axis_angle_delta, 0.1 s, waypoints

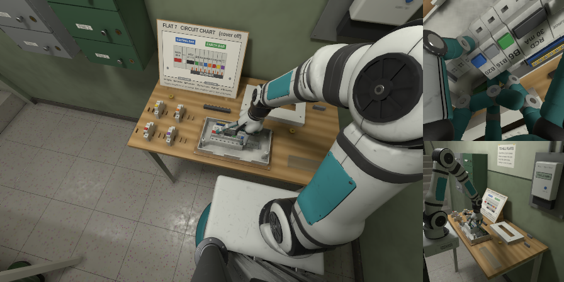R 406 149 76, 3 12 -99, 100 0 3, 30, tips 0 -50 146, 111 -36 130, 7 7 147, -5 6 147, 20 7 93. Base. Camera 3 202 760, 43 10 -90, 23 -97 0

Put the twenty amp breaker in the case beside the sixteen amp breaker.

position: -0.1 0.1 0.1; rotation: -0.10 0.93 0.35 0.3; gripper: 5.5; thumb: 0.0 -2.2 0.0; index: 0.0 0.0 0.0; middle: 0.2 0.4 0.1; ring: -0.6 0.9 0.1; little: 0.0 0.0 0.0
base: 0.0 0.0 0.0
